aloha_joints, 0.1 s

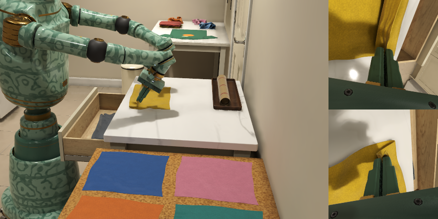R joints 87 1 -92 32 150 -135 -11, 531 -104 872, -51 -4 -86, -86 -6 51, 1. L joints 89 17 -96 55 151 -124 -5, 508 148 873, -51 -3 -86, -86 -5 51, 2. Torso joints 297. Base. Camera 791 -1621 1461, -9 92 -38, 99 11 2
[1.550, 0.305, -1.678, 0.967, 2.634, -2.168, -0.087, 0.02, 1.518, 0.020, -1.602, 0.561, 2.615, -2.355, -0.201, 0.01, 0.297, 0.000, 0.000, 0.000]

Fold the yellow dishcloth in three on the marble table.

[1.547, 0.309, -1.674, 0.974, 2.607, -2.151, -0.094, 0.11, 1.516, 0.018, -1.599, 0.553, 2.582, -2.331, -0.223, 0.11, 0.296, 0.000, 0.000, 0.000]
